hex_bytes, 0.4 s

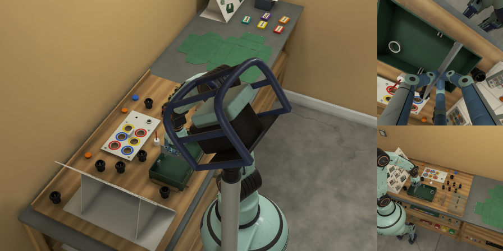R -28 1317 1107, 0 100 1, -43 1 -90, 0, tips 0 -10 147, 5 4 146, -6 4 146. Base. Camera 2313, 1 72 69, 100 -2 0

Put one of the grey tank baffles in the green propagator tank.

7F88E7867800800800F74800800800800800800800800800800800800
